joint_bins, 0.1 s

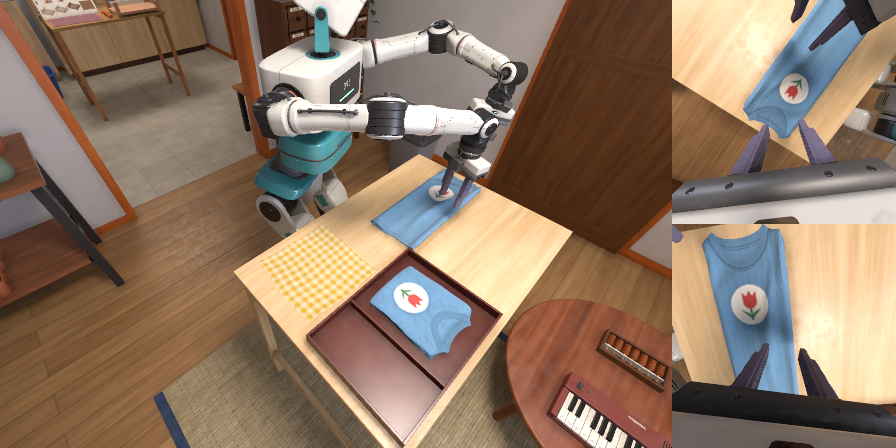R joints 104 3 -116 63 -63 76 -2, 531 -15 855, -5 1 -100, 82 -57 -4, 54. L joints 106 28 -110 68 -61 89 -29, 532 184 914, -17 -10 -98, -88 -42 20, 54. Torso joints 294. Base. Camera 536 -851 1504, -31 62 -72, 89 45 1

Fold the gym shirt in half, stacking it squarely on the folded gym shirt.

127 127 127 127 129 127 140 108 132 133 126 141 124 122 145 107 128 128 128 128
